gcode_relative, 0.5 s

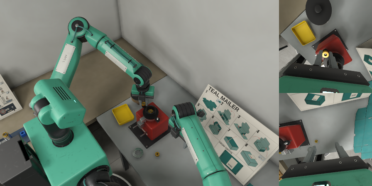R 467 -210 223, -1 0 -100, 1 -100 0, 66. L 487 82 180, 0 0 -100, 70 -72 0, 21. Base. Camera 62 -536 1142, 36 55 -76, 80 -59 -5

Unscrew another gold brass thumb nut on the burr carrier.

T1 G91 G1 X-0.2 Y-0.6 Z0.0
T2 G91 G1 X-0.4 Y-0.3 Z0.3 A-0.1 B0.0 C36.0 S36.1
